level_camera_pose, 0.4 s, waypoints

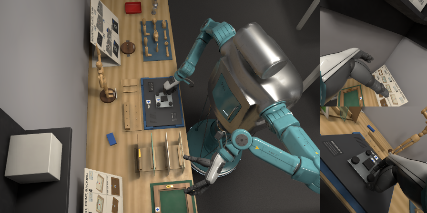R 97 1536 861, 2 100 1, -96 2 -29, 16, tips 13 25 124, 18 68 126, 7 44 70. L 119 982 224, -87 49 4, -1 -11 99, 96, tips 15 12 123, 21 -106 124, 4 -106 125. Base. Camera 1591, 2 90 44, 100 -3 0
R524884465502600501404502471016t500500500i500500500m500500500 L530746306413549504499489599096t500500500i500500500m500500500 B500500500

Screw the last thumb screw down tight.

R524884465502600501404502471000t492514499i509486498
